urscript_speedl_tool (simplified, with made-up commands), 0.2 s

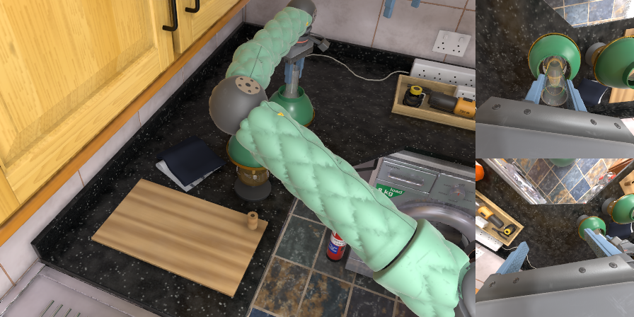R 460 475 1119, 0 100 0, -81 0 -59, 110. L 185 710 1136, 0 100 0, -70 0 -72, 40. Base. Camera 1027, 1 69 73, 100 -1 0

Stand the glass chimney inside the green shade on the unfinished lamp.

right: speedl(in_tool([0.000, 0.000, 0.000, 0.00, 0.00, 0.00]), a=5)
right: rq_move(0)
left: speedl(in_tool([0.000, -0.001, 0.032, 0.00, 0.00, 0.00]), a=5)
left: rq_move(174)
set_base([0.000, 0.000, 0.00])
